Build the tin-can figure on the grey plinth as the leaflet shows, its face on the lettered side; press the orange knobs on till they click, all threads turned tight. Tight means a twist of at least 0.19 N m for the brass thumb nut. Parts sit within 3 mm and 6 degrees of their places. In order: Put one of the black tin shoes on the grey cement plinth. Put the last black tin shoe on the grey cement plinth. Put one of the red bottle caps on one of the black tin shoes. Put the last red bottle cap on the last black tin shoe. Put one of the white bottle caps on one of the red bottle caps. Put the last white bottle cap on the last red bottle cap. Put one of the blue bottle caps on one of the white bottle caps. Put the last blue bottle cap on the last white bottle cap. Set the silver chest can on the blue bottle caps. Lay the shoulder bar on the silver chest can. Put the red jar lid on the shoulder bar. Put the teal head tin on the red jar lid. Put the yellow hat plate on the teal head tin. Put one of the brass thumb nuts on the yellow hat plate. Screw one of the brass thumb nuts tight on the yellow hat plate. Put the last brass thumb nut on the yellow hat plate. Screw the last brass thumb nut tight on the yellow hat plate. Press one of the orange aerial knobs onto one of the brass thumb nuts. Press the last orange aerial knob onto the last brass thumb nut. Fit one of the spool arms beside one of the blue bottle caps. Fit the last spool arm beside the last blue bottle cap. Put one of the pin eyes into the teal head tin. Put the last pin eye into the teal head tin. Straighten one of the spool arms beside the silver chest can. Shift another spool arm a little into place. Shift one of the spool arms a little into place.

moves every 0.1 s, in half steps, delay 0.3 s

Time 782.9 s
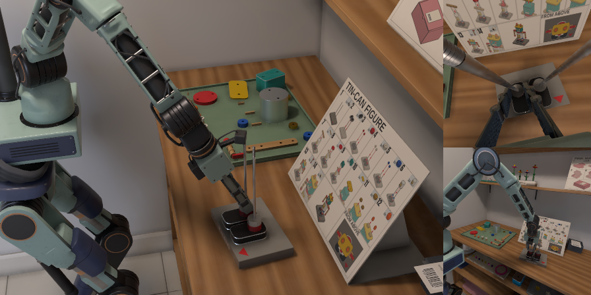C533 R503733554544588514532499405036e419609574

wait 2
R492484497
R482466496
R461448502
R443440516
R440444542
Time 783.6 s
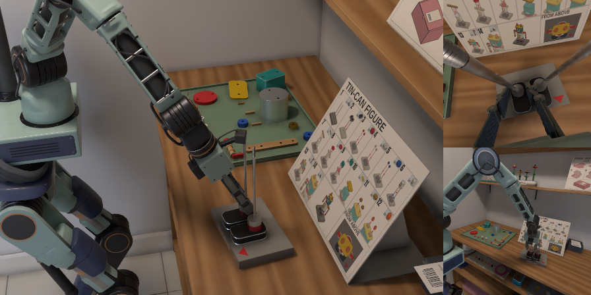C533 R503731554544589514532499405041e418608575

R455458570501498502500
R484476591501496502500
R511490600501496502503
R533500600
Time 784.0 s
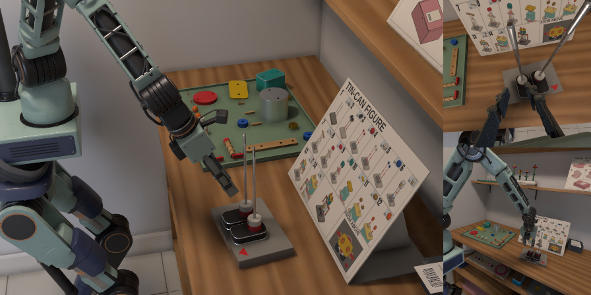C533 R492720557545588514532499405041e408598583

R548506599501496502500
R558512592
R563516589500496500500
R565516584
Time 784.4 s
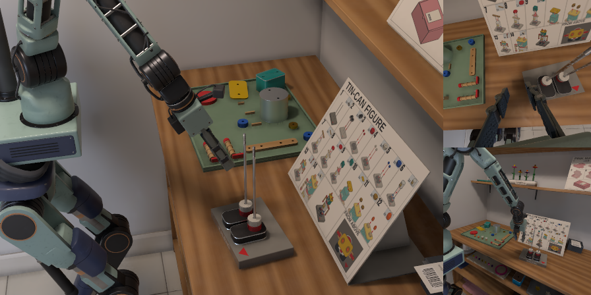C533 R492717575544589515534499406044e407593594

R569518582
R570520581502498499500
R569520579502496499500
R573522577
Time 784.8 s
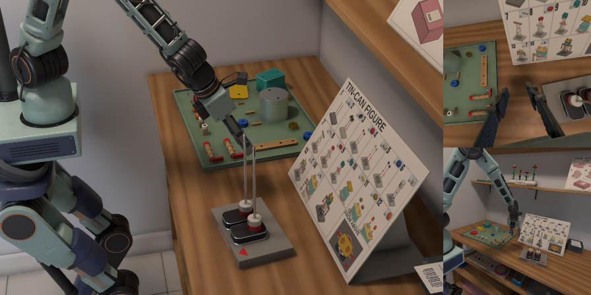C533 R506720597543589516536499407044e416595599

R573524577499498498500
R573524577499498498500
R570524576500498500500
R570526576500498500500
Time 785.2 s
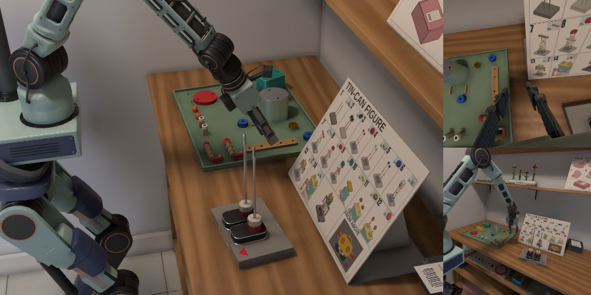C533 R522724614542589517538500407044e430601605

R570528576499498498500
R562528574501498497500
R551526566
R537520551
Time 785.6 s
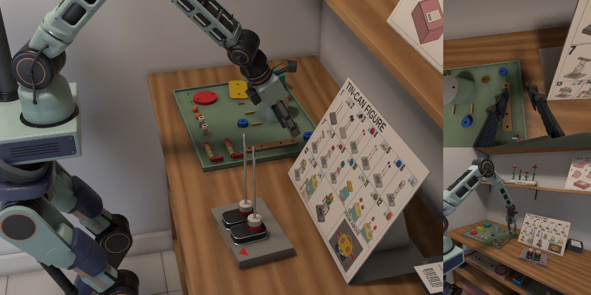C533 R538730631542589518539500408044e443610616

R522514534
R510506515
R505502504
hold
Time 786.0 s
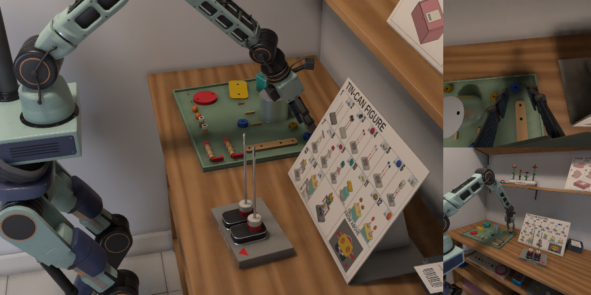C533 R549735645542589519540500409044e452619626

hold
R500512500
R500524500
R499534498498498501500
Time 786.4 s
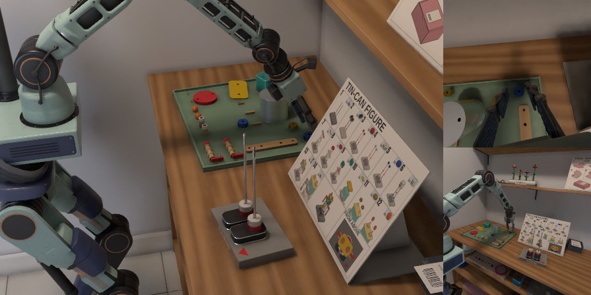C533 R551736647542589519540500408044e453620627

R499534498
R498526501
R498518501
R499508498
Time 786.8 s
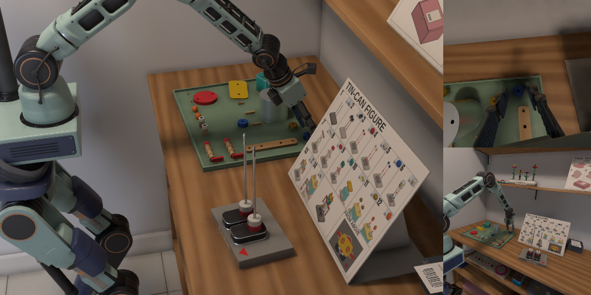C533 R551740647542589519540500409044e454623627

hold
hold
R500500500500500500460
R500500500500500500460
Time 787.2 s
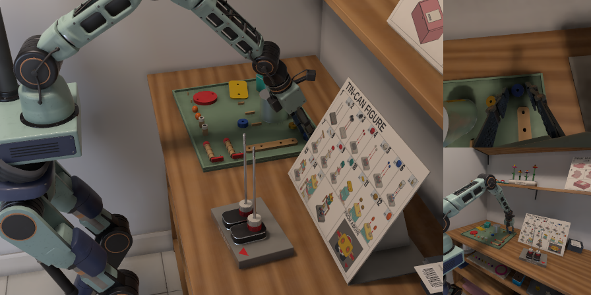C533 R550745647542589518541500409044e456625626

R500500500500500500460
R500500500500500500468
hold
hold
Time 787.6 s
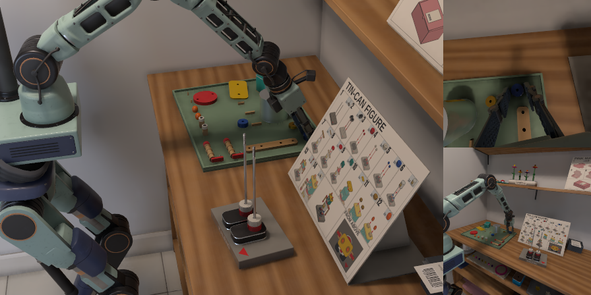C533 R550745647542589518541500409032e456625626

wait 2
R500482500
R499458498
R495430489
R489414479500502500500
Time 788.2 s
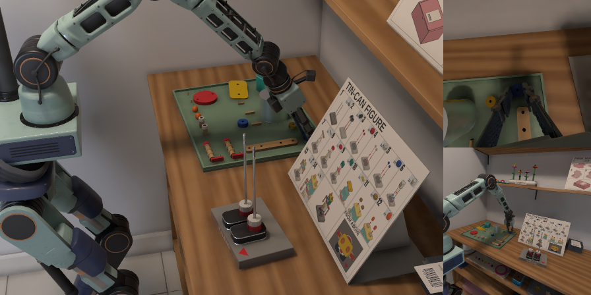C533 R550745647542589519541500409028e456625626

R484404463
R476406452e449444488
R471414443501502502500e449450483
R468416438
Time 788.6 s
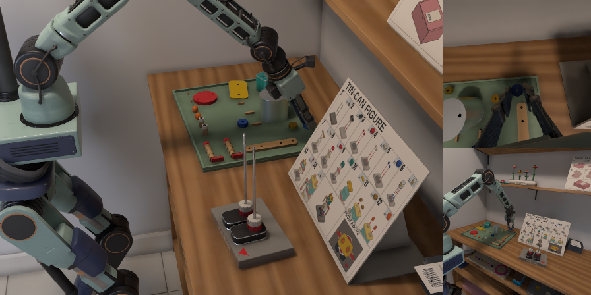C533 R549732645543589518540499409028e450617626

R467422431499502503500
R466426428498502501500
R464432424500504500500
R463436422
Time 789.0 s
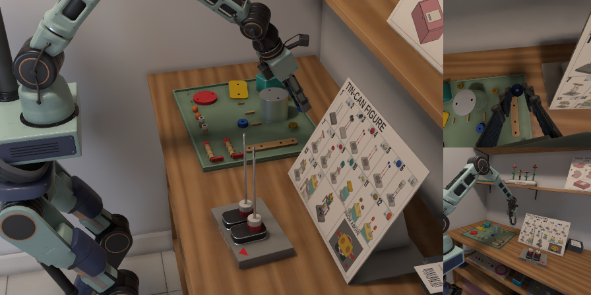C533 R543712633543589518539500408028e438605622

R461440419501502502500
R457442416499502503500
R456446414
R458450414500502500500
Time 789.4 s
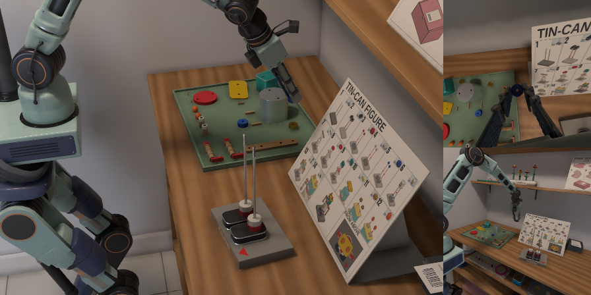C533 R535697617544588517537500407028e427597616

R458454409500504500500
R456460408
R456466408500502500500
R455472406500504500500
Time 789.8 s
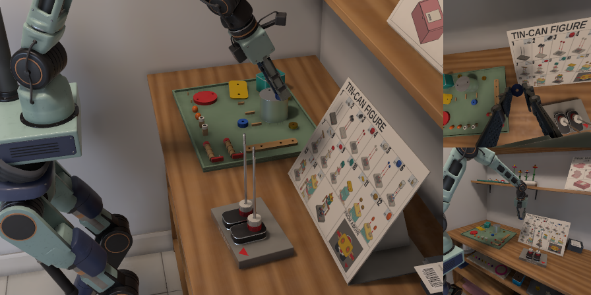C533 R526685599543589516536500407028e417593612

R452480406
R453488407501502502500
R456498408
R459508415
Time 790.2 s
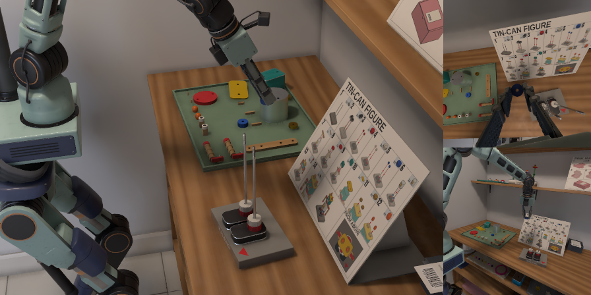C533 R515677578544589515533499406028e411591608

R472514440
R480512461498502501500
R490506480
R497502495
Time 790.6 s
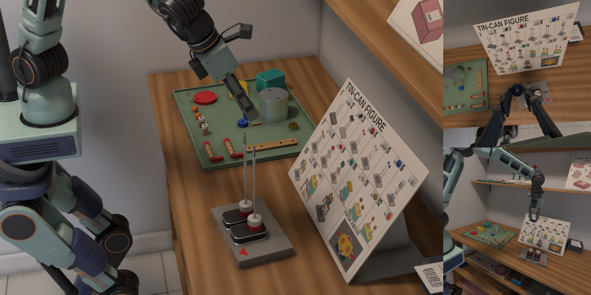C533 R506676559544589515533500406028e410592602

hold
hold
hold
R500504500
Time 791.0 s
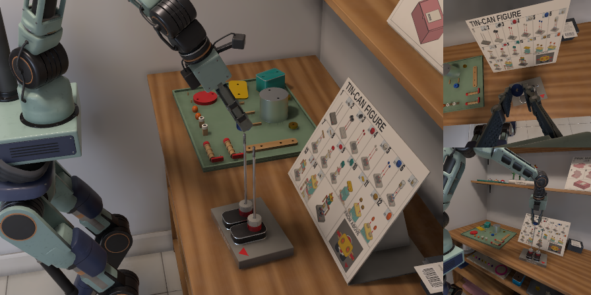C533 R503678554543589514532500405028e410592600

R500508500499500498500
R500510500
R500508500
R500508500
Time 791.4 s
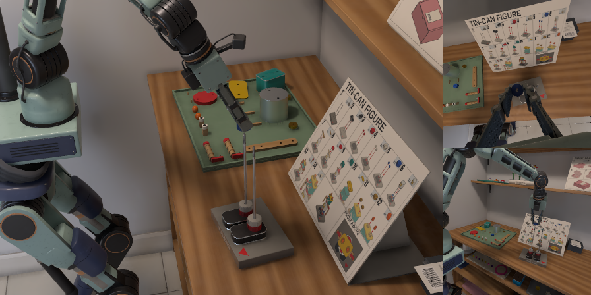C533 R503678554543589514532500405028e410592600

R500510500
R500510500
R500508500
R500508500
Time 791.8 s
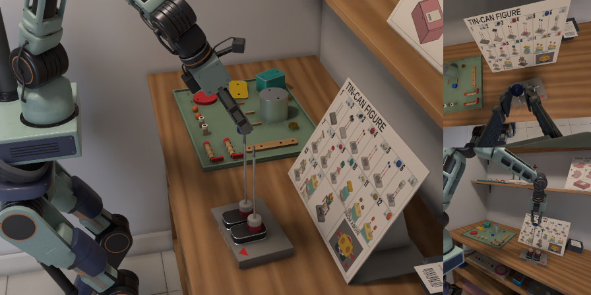C533 R503680554544589514532499405028e410592600

R500510500
R500510500
R500508500
R500504500
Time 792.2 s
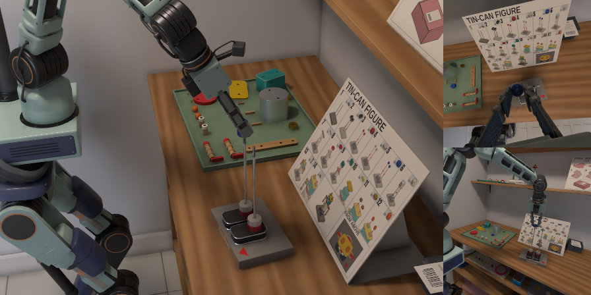C533 R503682554544589514532499405028e411593600

R500502500
hold
hold
R500518500
